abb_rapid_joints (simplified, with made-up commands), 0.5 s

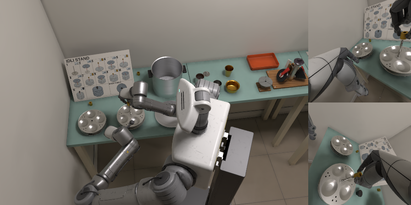R joints 10 17 -16 129 -3 -103 20, 524 -288 186, -1 -17 -98, 100 -5 -1, 7, tips 16 35 134, 17 67 136, 7 48 68, -11 46 60. L joints 56 28 -87 117 15 -77 107, 510 -87 145, -4 -26 -97, -99 13 0, 61, tips 10 2 134, 16 -104 136, 7 -47 80, -11 -43 71. Torso joints 899. Base. Camera -28 572 1564, 24 -54 -81, -94 -35 -5
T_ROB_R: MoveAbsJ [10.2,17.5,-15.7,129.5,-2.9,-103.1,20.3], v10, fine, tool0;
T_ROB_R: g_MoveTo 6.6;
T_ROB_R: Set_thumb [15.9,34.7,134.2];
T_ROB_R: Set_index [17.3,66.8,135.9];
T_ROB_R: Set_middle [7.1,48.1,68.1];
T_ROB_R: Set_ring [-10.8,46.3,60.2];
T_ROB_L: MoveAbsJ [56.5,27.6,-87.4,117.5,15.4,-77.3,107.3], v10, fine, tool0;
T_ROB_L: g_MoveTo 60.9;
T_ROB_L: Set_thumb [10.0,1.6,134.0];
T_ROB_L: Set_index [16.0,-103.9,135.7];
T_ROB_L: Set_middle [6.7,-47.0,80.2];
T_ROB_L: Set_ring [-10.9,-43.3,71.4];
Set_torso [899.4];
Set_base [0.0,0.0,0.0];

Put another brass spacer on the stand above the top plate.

T_ROB_R: MoveAbsJ [9.3,17.1,-16.5,128.8,-3.8,-101.6,20.6], v20, fine, tool0;
T_ROB_R: g_MoveTo 0.0;
T_ROB_R: Set_thumb [16.7,43.3,131.7];
T_ROB_R: Set_index [18.4,57.5,133.3];
T_ROB_R: Set_middle [7.1,48.1,68.0];
T_ROB_R: Set_ring [-10.7,45.5,60.9];
T_ROB_L: g_MoveTo 61.0;
T_ROB_L: Set_thumb [10.1,2.0,134.0];
T_ROB_L: Set_index [16.2,-103.8,135.3];
T_ROB_L: Set_middle [6.7,-47.0,80.8];
T_ROB_L: Set_ring [-10.9,-43.3,72.0];
